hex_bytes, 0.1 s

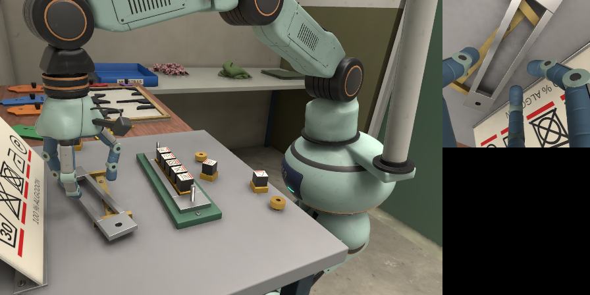R -214 271 439, 0 100 0, -74 0 -68, 50, tips 0 -54 147, 20 12 147, -19 11 146. Base. Camera 323, 3 39 92, 100 -8 0

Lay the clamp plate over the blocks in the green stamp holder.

8008008008008008009CD800800800800800800800800800800800800
